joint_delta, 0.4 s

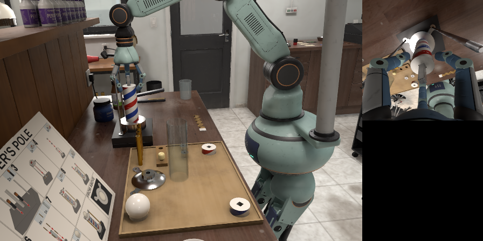R joints 6 27 78 0 69 138, 557 -55 214, 1 -1 -100, -80 -60 0, 60, tips 0 -38 146, 33 19 146, -33 19 146. Torso joints 314. Base. Camera 454 982 494, -8 -92 -39, -99 10 -3

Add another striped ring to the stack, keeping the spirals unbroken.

R485443519499537500501t500500500i500500500m500500500 B500500500
